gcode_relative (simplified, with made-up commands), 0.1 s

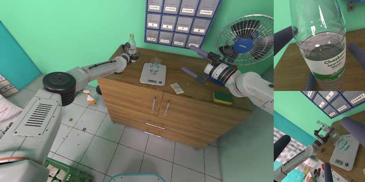R 639 -280 249, 82 57 -3, 57 -82 -6, 116. L 989 29 73, 94 -31 -17, -31 -95 0, 116. Camera 134 -3 583, 65 -1 -76, -1 -100 0

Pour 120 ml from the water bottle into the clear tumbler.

G4 P0
